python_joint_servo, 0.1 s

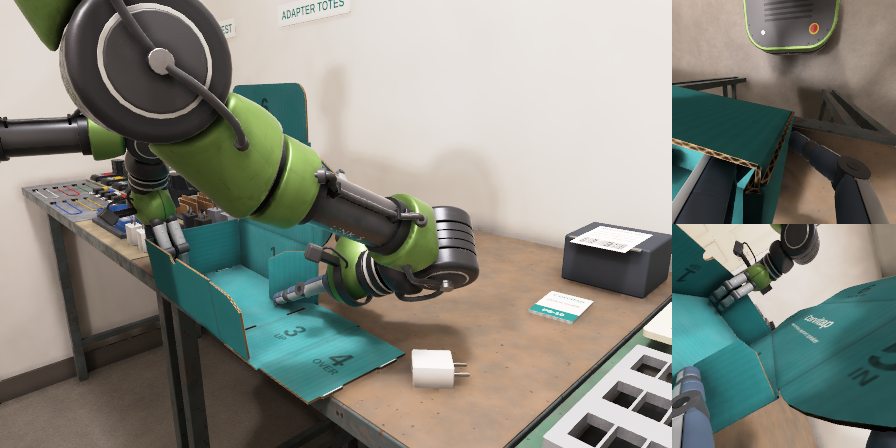R joints 16 17 46 54 -97 -98, 505 -111 101, 16 98 15, 39 -20 90, 126, tips 0 -96 134, 12 99 131, -12 102 129. L joints -23 -6 96 -28 -96 -72, 412 108 23, 5 -21 -98, 9 97 -21, 4, tips 0 11 142, 12 -9 144, -12 -10 144. Torso joints 747. Base. Camera 49 -602 299, 71 66 -26, 67 -74 -3
right.servo_j([0.287, 0.296, 0.802, 0.945, -1.693, -1.702])
right.gripper.move(0.126)
right.move_thumb(0.000, -0.096, 0.134)
right.move_index(0.012, 0.099, 0.131)
right.move_middle(-0.012, 0.102, 0.129)
left.servo_j([-0.405, -0.104, 1.679, -0.486, -1.668, -1.258])
left.gripper.move(0.004)
left.move_thumb(0.000, 0.011, 0.142)
left.move_index(0.012, -0.009, 0.144)
left.move_middle(-0.012, -0.010, 0.144)
torso.move(0.747)
base.move(0.000, 0.000, 0.000)

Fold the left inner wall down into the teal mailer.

right.servo_j([0.288, 0.291, 0.806, 0.940, -1.681, -1.710])
right.move_thumb(0.000, -0.110, 0.117)
right.move_index(0.012, 0.103, 0.127)
right.move_middle(-0.012, 0.103, 0.128)
left.servo_j([-0.407, -0.102, 1.677, -0.485, -1.667, -1.255])
left.gripper.move(0.003)
left.move_thumb(0.000, 0.013, 0.142)
left.move_middle(-0.012, -0.011, 0.145)
